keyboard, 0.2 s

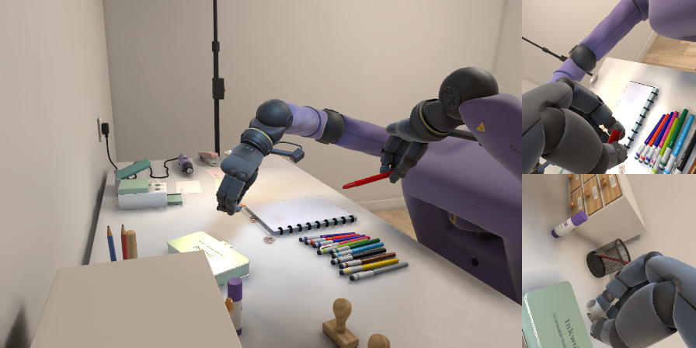R -54 253 679, -36 93 -2, -36 -15 -92, 5, tips 17 28 105, 26 49 106, 7 49 106. L 238 179 660, -29 94 20, 7 23 -97, 2, tips 18 -30 105, 26 -48 106, 7 -48 106. Camera 379, 0 27 96, 100 -2 0

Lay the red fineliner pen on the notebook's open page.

R> a28 f22 w6 k2 e5 x5 L> x2
